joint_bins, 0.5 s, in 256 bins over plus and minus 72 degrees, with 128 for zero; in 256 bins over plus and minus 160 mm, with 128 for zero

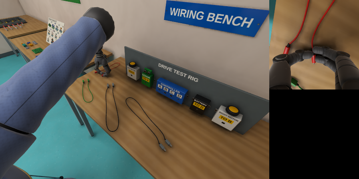R joints 106 6 -127 67 -63 28 -114, 942 -6 2, -1 0 -100, -5 -100 0, 1, tips 0 -15 157, 15 5 159, -15 13 160. Torso joints 553. Base. Camera 178 -563 648, 70 25 -67, 33 -95 -1

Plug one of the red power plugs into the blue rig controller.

131 131 130 132 125 127 135 0 128 125 132 128 130 131 128 131 130 128 128 128 128
